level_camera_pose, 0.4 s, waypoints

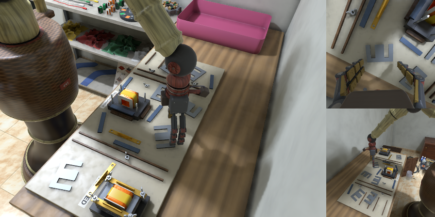R 63 635 519, 1 100 0, -13 0 99, 106. Base. Camera 692, 3 72 69, 100 -4 0
R516659380501600500487500599106 B500500500

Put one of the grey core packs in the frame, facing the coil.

R516665379500600500487500599106
